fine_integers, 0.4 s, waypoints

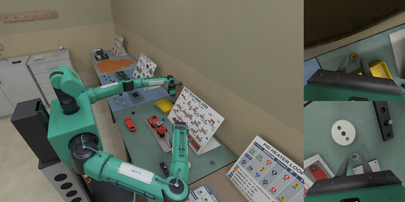R 577 -232 841, 0 0 -100, -97 26 0, 41. L 854 271 848, 17 -9 -98, -51 -86 -1, 37. Base. Camera 183 -775 1713, 32 75 -58, 91 -42 -4
57672,-23227,84102,19069,-24910,23,4071,85411,27087,84837,29707,-8176,2977,3710,0,0,0

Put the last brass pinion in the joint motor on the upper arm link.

57527,-23141,81421,19060,-24907,14,4071,85431,27101,84809,29704,-8174,2974,3710,0,3,4
